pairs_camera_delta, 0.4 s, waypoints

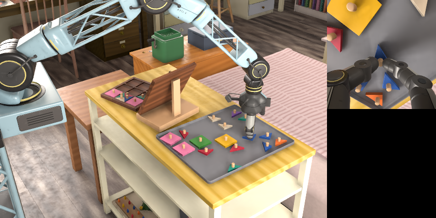R 339 85 1683, 5 86 51, 30 -50 81, 5, tips 0 -17 176, 30 126 156, 0 11 179, -30 126 156. Base. Camera 983, -4 -86 -51

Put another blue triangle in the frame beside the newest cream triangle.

position x=+0 y=-7 z=-4 grip=-5 thumb thumb_x=+0 thumb_y=+7 thumb_z=-3 index index_x=+0 index_y=+2 index_z=-2 middle middle_x=+0 middle_y=-11 middle_z=-5 ring ring_x=+0 ring_y=+2 ring_z=-3 | base forward=+0 left=+0 turn_left=+0.0
